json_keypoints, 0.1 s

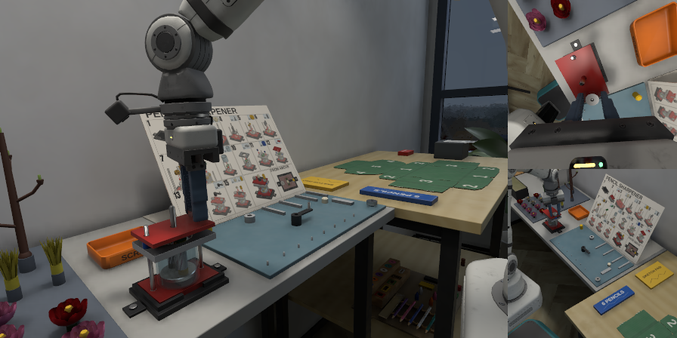R 501 168 110, -1 -1 -100, 88 -47 0, 31. Camera 184 458 245, 57 -80 -19, -82 -58 -5
{"arm": {"points": [501.9, 168.7, 230.0, 478.2, 179.9, 110.1, 523.6, 155.7, 109.9]}}

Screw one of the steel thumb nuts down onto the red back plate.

{"arm": {"points": [501.9, 167.8, 230.7, 474.7, 167.8, 111.1, 526.1, 166.4, 110.4]}}
